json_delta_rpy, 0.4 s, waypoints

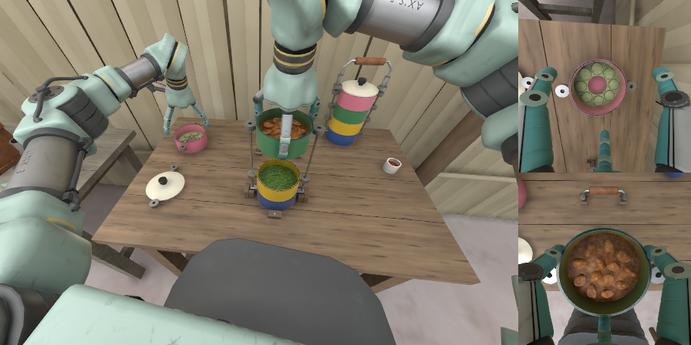R 458 36 263, 24 2 -97, -39 -91 -12, 119, tips 0 -68 147, 58 33 147, -59 33 147. L 646 414 116, 16 22 -96, 79 56 26, 142, tips 0 82 147, 71 -41 147, -71 -41 147. Base. Head 12 48. Camera 104 18 510, 65 14 -75, 21 -98 0

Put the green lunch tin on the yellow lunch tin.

{"right": {"position": {"x": -0.3, "y": -0.3, "z": -10.7}, "grip": 0.73, "thumb": {"thumb_x": 0.0, "thumb_y": 28.7, "thumb_z": 0.6}, "index": {"index_x": -38.2, "index_y": -25.6, "index_z": -4.0}, "middle": {"middle_x": 40.0, "middle_y": -25.7, "middle_z": -4.1}}, "left": {"position": {"x": -0.2, "y": 0.1, "z": 0.1}, "rotation": {"roll": 0.1, "pitch": 0.0, "yaw": 0.0}, "thumb": {"thumb_x": 0.0, "thumb_y": -0.1, "thumb_z": 0.0}, "index": {"index_x": -0.1, "index_y": 0.0, "index_z": 0.1}, "middle": {"middle_x": 0.6, "middle_y": -0.6, "middle_z": 0.1}}, "base": {"forward": 0.0, "left": -0.1, "turn_left": 0.0}}
